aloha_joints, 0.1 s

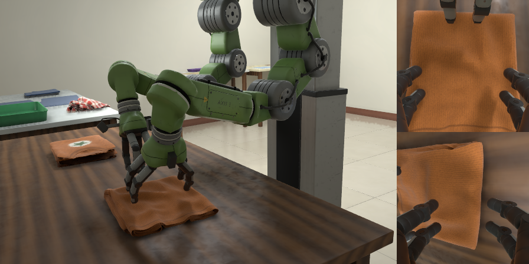R joints -27 -13 66 57 157 125 -108, 441 89 845, -4 37 -93, 11 -92 -38, 65, tips 19 -40 147, 18 40 146, -18 40 146, -18 -40 146. L joints 22 -34 80 60 86 -145 52, 425 221 840, 6 -45 -89, -99 -12 0, 110, tips 18 63 146, 18 -63 146, -18 -63 147, -18 63 147. Torso joints 658. Base. Camera 592 994 1156, -32 -92 -24, -94 34 -5
[0.391, -0.585, 1.391, 1.050, 1.501, -2.533, 0.901, 0.87, 0.018, 0.063, 0.146, 0.018, -0.063, 0.146, -0.018, -0.063, 0.147, -0.018, 0.063, 0.147, -0.479, -0.234, 1.154, 1.001, 2.735, 2.189, -1.877, 0.51, 0.019, -0.040, 0.147, 0.018, 0.040, 0.146, -0.018, 0.040, 0.146, -0.018, -0.040, 0.146, 0.658, 0.000, 0.000, 0.000]

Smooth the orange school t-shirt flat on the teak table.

[0.399, -0.583, 1.405, 1.036, 1.511, -2.548, 0.905, 0.87, 0.018, 0.063, 0.146, 0.018, -0.063, 0.146, -0.018, -0.063, 0.146, -0.018, 0.063, 0.147, -0.476, -0.234, 1.171, 0.997, 2.720, 2.216, -1.892, 0.52, 0.019, -0.040, 0.147, 0.018, 0.041, 0.146, -0.018, 0.041, 0.146, -0.018, -0.041, 0.146, 0.658, 0.000, 0.000, 0.000]
